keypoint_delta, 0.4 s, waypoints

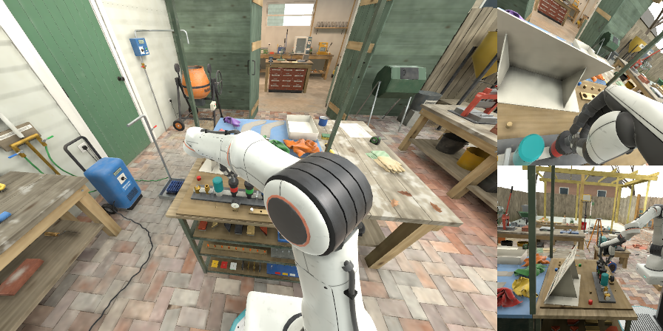R -77 530 573, 2 100 4, 68 -4 74, 2, tips 21 54 176, 34 78 178, 8 76 177, -14 61 79, -31 60 73. Base. Head 6 40. Camera 711, 0 64 77, 100 0 0

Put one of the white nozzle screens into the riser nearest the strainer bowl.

R500501500503501503497501496t500505499i499497499m500499500r500500500l501499501 B500500500
